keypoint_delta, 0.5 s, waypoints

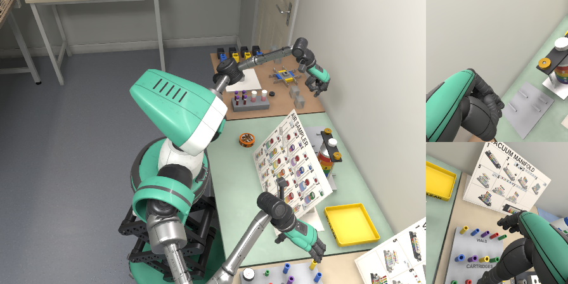R 266 940 481, 0 100 0, 97 0 -25, 96, tips 15 -12 123, 21 106 124, 4 106 125, -13 107 122, -28 104 102. L 442 891 1136, 0 100 0, -97 0 22, 0, tips 21 -44 80, 17 -47 124, 6 -44 74, -10 -40 66, -22 -39 60. Base. Camera 1188, 1 72 69, 100 -2 0

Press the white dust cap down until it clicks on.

R500500500 L500500500446500512554501487t495542546i503451503m499463550r500500500l500499500
